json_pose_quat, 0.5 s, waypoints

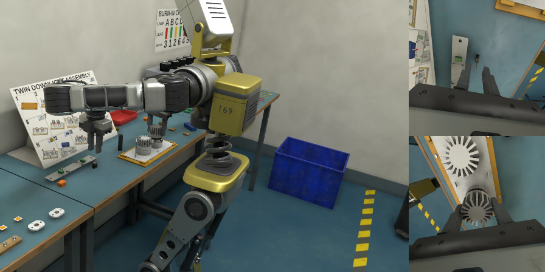R 309 -175 81, 1 0 -100, 100 -9 1, 58. L 397 114 79, 0 0 -100, -100 6 0, 24. Base. Camera -421 1150 713, 33 -86 -38, -90 -41 13
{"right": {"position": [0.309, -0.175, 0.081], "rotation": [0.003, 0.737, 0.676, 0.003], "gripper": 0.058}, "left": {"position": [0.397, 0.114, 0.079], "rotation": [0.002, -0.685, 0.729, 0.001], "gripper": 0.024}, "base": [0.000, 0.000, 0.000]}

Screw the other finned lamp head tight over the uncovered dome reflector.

{"right": {"position": [0.309, -0.176, 0.072], "rotation": [0.003, 0.738, 0.675, 0.003], "gripper": 0.048}}
